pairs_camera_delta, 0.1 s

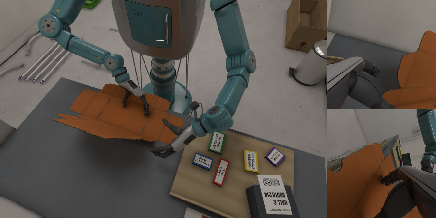R -131 -1 857, -14 87 48, 93 28 -24, 96, tips 16 -9 122, 21 100 125, 4 107 125. L -14 96 681, -77 -11 63, 33 -92 23, 96, tips 15 12 123, 21 -106 124, 4 -106 125. Base. Camera 1499, -3 -53 -85

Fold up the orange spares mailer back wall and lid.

R: position x=-12 y=-1 z=+1 rotation rx=+5.1 ry=+0.1 rz=-0.2 grip=-5 thumb thumb_x=+3 thumb_y=+1 thumb_z=+0 index index_x=+5 index_y=-11 index_z=+2 middle middle_x=+0 middle_y=+0 middle_z=+1 | L: position x=+6 y=-3 z=+5 rotation rx=-2.7 ry=+2.1 rz=+1.7 thumb thumb_x=+0 thumb_y=+0 thumb_z=+0 index index_x=+0 index_y=+0 index_z=+0 middle middle_x=+0 middle_y=+0 middle_z=+0
